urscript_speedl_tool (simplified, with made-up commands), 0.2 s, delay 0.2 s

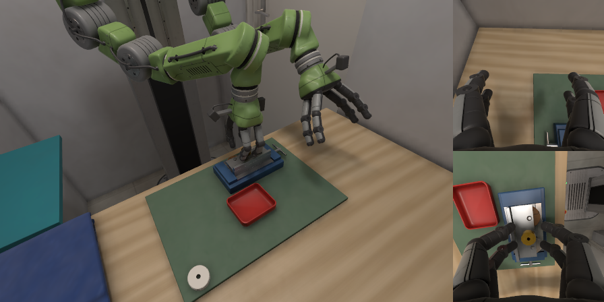R 8 401 460, -6 100 -3, -42 0 91, 41, tips 18 -29 147, 18 28 147, -18 28 147, -18 -28 147. L 231 332 432, 35 71 -61, -87 0 -49, 126, tips 18 74 147, 18 -74 147, -18 -74 147, -18 74 147. Base. Camera 494, -6 66 75, 100 9 0

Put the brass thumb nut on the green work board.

right: speedl(in_tool([0.004, 0.022, 0.000, -0.21, 0.10, 1.95]), a=5)
right: rq_move(172)
right: set_thumb([0.000, 0.000, 0.000])
right: set_index([0.000, 0.000, 0.000])
right: set_middle([0.000, 0.000, 0.000])
right: set_ring([0.000, 0.000, 0.000])
left: speedl(in_tool([0.000, 0.000, 0.000, 0.00, 0.00, 0.00]), a=5)
left: rq_move(0)
left: set_thumb([0.000, 0.000, 0.000])
left: set_index([0.000, 0.000, 0.000])
left: set_middle([0.000, 0.000, 0.000])
left: set_ring([0.000, 0.000, 0.000])
set_base([0.000, 0.000, 0.00])
